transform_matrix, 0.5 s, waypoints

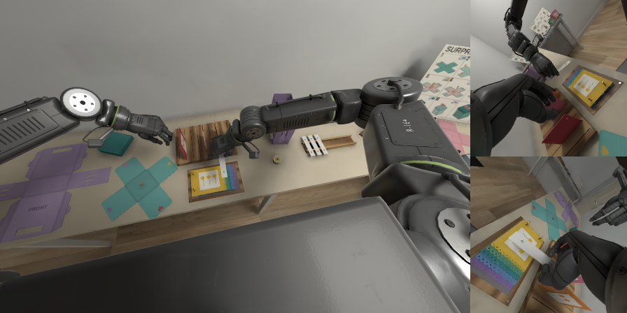R 407 -21 922, 15 0 -99, 0 100 0, 8, tips 14 24 90, 15 53 91, 5 38 52, -9 35 47, -18 35 43. L 454 155 1004, 11 -14 -98, 16 98 -12, 11, tips 13 -27 105, 20 -51 105, 5 -51 105, -8 -34 55, -18 -33 50. Base. Head -12 60. Camera 119 -11 1421, 49 -10 -87, -20 -98 0
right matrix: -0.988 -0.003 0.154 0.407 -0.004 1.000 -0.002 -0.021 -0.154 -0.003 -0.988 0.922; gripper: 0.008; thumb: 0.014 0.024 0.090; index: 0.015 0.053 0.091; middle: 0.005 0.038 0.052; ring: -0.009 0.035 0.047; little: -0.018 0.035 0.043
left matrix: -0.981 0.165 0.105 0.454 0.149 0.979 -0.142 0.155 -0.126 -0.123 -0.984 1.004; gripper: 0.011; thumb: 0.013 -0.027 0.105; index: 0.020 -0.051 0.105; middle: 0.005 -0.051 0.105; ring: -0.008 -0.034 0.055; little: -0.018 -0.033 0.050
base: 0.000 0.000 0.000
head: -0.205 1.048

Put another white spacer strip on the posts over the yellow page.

right matrix: -0.988 -0.003 0.154 0.408 -0.004 1.000 -0.002 -0.021 -0.154 -0.003 -0.988 0.922; gripper: 0.000; thumb: 0.015 0.033 0.087; index: 0.016 0.046 0.088
left matrix: -0.981 0.165 0.105 0.454 0.149 0.979 -0.140 0.155 -0.125 -0.122 -0.985 1.004; gripper: 0.012; middle: 0.005 -0.052 0.105
base: -0.002 0.113 -0.001
head: -0.206 1.047
